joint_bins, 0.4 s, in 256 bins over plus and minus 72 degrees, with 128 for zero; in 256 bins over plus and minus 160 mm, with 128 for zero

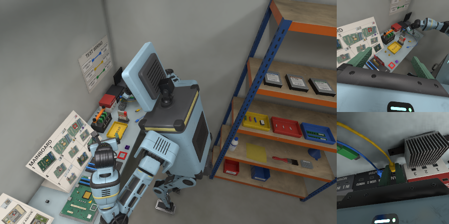R joints 93 55 -87 92 58 -51 40, 620 -334 35, 53 7 -85, -12 99 1, 14. L joints 43 63 42 140 -64 89 11, 310 291 407, 56 -66 -50, -76 -65 2, 110. Torso joints 440. Base. Camera -142 709 1174, 21 -67 -72, -94 -35 5

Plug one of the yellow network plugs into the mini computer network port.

130 123 126 119 132 130 124 0 128 128 128 128 128 128 128 255 129 128 128 128
